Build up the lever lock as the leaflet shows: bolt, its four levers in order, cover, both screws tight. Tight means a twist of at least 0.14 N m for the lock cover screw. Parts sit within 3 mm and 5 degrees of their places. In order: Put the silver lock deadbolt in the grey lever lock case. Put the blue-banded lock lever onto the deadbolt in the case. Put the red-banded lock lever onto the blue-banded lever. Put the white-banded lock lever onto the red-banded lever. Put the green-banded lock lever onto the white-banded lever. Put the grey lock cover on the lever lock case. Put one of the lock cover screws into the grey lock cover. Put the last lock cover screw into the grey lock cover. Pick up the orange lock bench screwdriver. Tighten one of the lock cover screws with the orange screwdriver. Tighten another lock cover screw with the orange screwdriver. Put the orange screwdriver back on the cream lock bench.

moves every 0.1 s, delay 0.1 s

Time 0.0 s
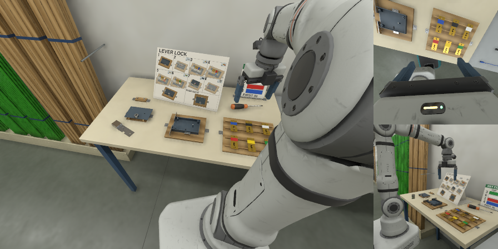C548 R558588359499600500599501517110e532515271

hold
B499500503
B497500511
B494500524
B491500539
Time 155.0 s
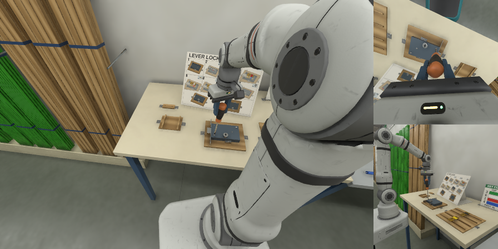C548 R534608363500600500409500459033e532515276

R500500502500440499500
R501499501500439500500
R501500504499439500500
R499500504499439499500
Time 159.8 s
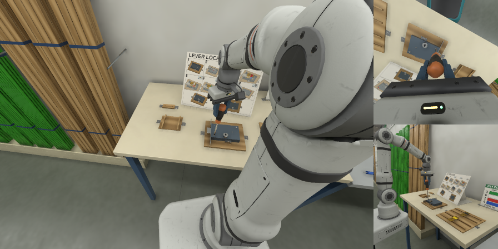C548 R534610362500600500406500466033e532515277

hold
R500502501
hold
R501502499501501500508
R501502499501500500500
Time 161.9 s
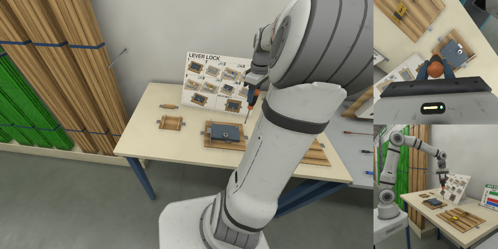C548 R572604380511599496429505430033e540519297

R552503523498482495500
R551504524498482495500
R551503524498482495500
R552503524498482495500
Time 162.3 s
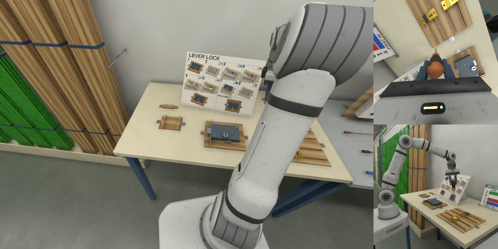C548 R594606389517598497450506414033e549524309

R552503525497482495500
R553503525497483496500
R553503524498483496500
R551503524498482495500
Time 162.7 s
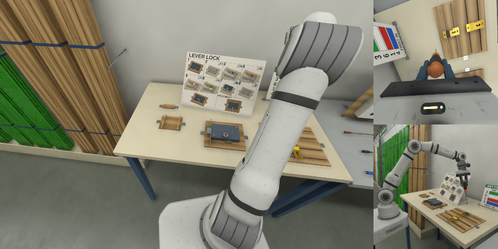C548 R615607400523597498473504404033e559532320

R551502524498482495500
R552502525498482496500
R551504524498483496500
R542510519499485496500
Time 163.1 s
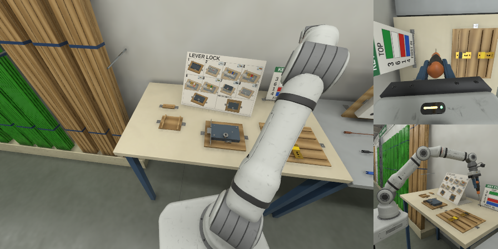C548 R634608408528596501496502400033e571544330

R531517516499488496500
R516525510499493498500
R501531503500497501500
R483529497500500506500
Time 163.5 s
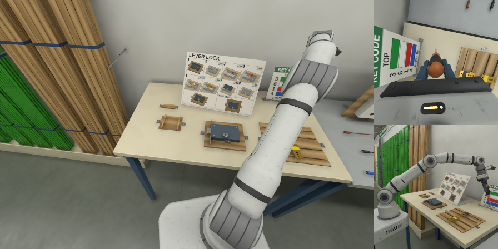C548 R650615417532595505516500401033e579556337

R469524494499500510500
R463525495497500513500
R465530495497500515500
R469533496497500516500
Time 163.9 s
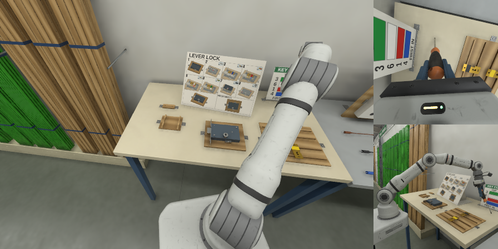C548 R640626415521598504517500401033e577554337

R471534495498500515500
R475536496498500514500
R480535497498500513500
R486526498498500510500
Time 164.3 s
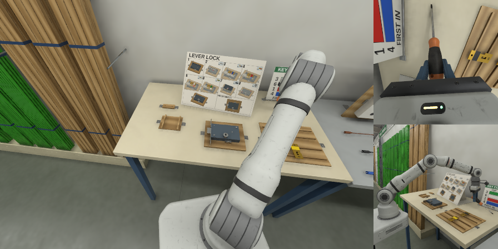C548 R628640413501600500516500401033e578557338

R493517498499500507500
R497507499
R499503499
hold
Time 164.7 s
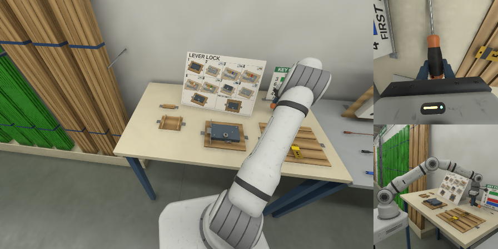C548 R624648412491600499517500401033e580561340

hold
R498503500500500501500
R499508499500500503500
R496513500499500504500
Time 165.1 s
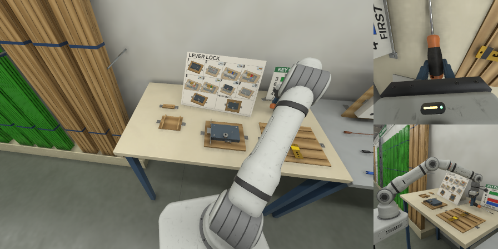C548 R624648412490600499517500401033e580561340

R497515500499500505500
R497515500499500505500
R498511499500500504515
R499506499500500502500
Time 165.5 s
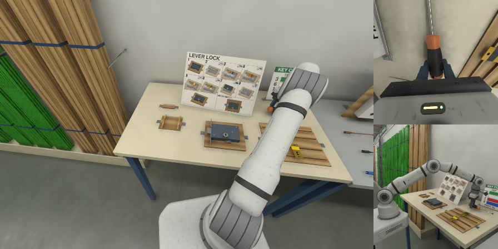C548 R623654412484599497517500401033e582565342

hold
hold
R500498500
R501494500
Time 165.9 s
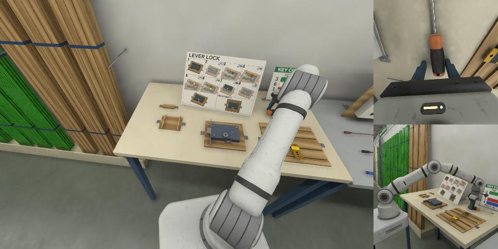C548 R622656412483598497517500401048e583566342

R502489500
R503479500
R504469500500500500522
R503460501
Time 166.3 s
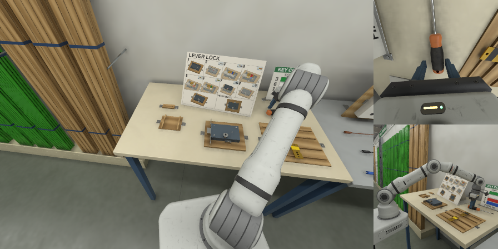C548 R623651412482598497517500401048e583565341

R502455500
R500455500
R500459500
R500470500
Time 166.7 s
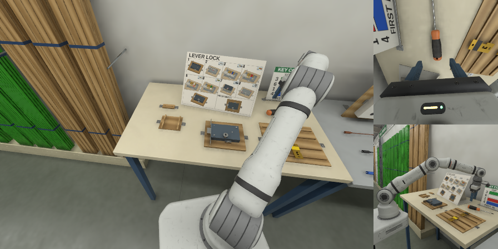C548 R624633412483598498517501401070e581560339

R500481500
R500489500
R500493500
hold
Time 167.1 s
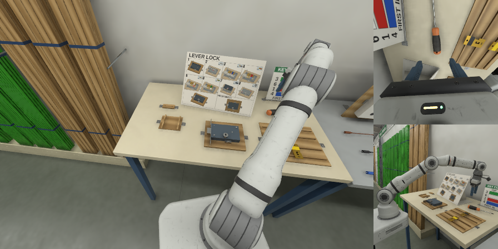C548 R624624412483598497517500401070e581559338

hold
hold
hold
hold
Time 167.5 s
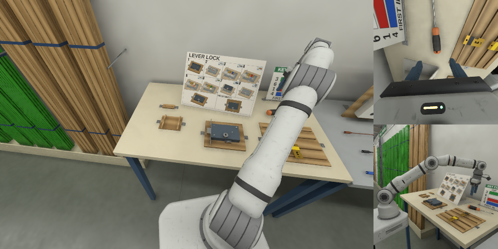C548 R624623412483598497517500401070e581559338

hold
hold
hold
hold
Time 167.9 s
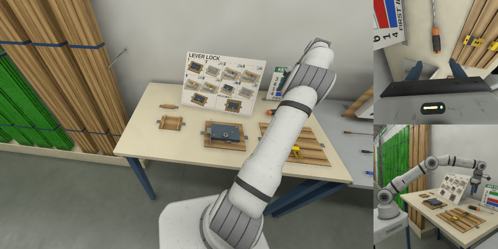C548 R624623412483598497517500401070e581559338

hold
hold
hold
hold
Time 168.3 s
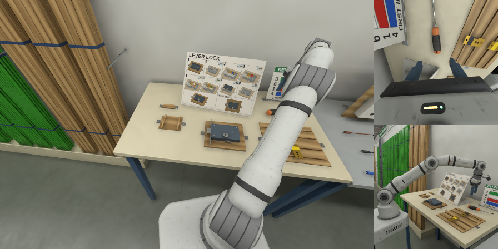C548 R624623412483598497517500401070e581559338

done
